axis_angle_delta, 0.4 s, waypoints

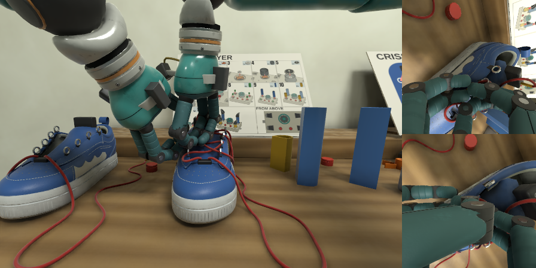R 491 11 85, 24 6 -97, 84 -51 18, 0, tips 0 -7 130, 12 6 131, -12 4 130. L 495 40 85, 60 -35 -72, 58 -43 69, 0, tips 0 7 129, 12 -6 130, -12 -6 130. Base. Head 0 10. Camera 188 0 158, 98 0 -17, 0 -100 0

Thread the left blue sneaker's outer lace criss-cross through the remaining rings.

right position: -0.2 0.0 0.0; gripper: 0.5; thumb: 0.0 -0.4 -0.1; index: 0.0 0.5 -0.1; middle: 0.0 0.6 0.1
left position: -0.1 0.0 -0.1; thumb: 0.0 -0.1 -0.1; index: 0.0 0.1 0.1; middle: 0.0 0.2 -0.1
base: 0.0 0.0 0.0
head: 0.1 0.0
